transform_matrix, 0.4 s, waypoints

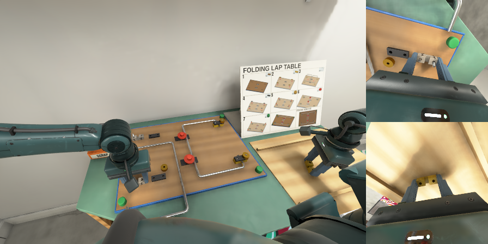R 217 -549 22, -1 1 -100, 81 -58 -1, 48. L 361 44 27, -1 0 -100, 10 99 0, 48. Base. Head -19 41. Camera 109 -27 468, 71 -24 -66, -32 -95 0
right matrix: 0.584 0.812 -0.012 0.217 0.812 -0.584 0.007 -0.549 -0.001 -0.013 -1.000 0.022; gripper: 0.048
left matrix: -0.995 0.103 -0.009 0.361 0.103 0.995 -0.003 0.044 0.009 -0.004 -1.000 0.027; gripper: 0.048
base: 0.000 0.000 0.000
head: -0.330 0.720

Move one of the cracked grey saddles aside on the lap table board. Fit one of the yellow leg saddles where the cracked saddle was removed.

right matrix: 0.581 0.814 -0.009 0.217 0.814 -0.581 0.008 -0.549 0.002 -0.012 -1.000 0.022; gripper: 0.041
left matrix: -0.995 0.104 0.001 0.361 0.104 0.995 -0.009 0.044 -0.002 -0.009 -1.000 0.032; gripper: 0.041
